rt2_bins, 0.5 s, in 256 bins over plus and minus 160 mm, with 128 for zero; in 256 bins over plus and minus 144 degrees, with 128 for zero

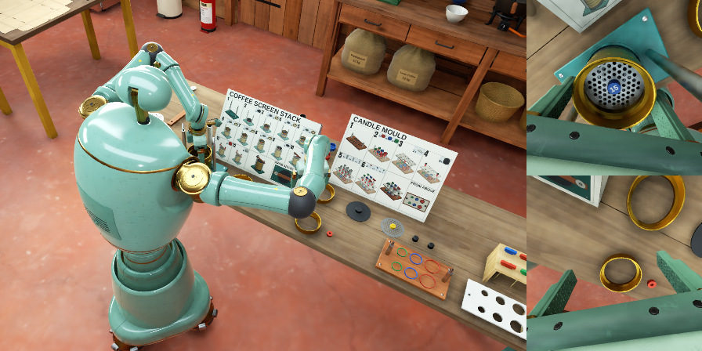R 470 -425 130, -1 -1 -100, 73 -68 0, 110. L 351 25 97, 1 0 -100, -59 -81 0, 98. Base. Camera -481 -859 1290, 56 38 -74, 62 -78 7

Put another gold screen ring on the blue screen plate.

0 128 128 128 128 128 128 0 128 128 123 128 128 128 50 128 128 128
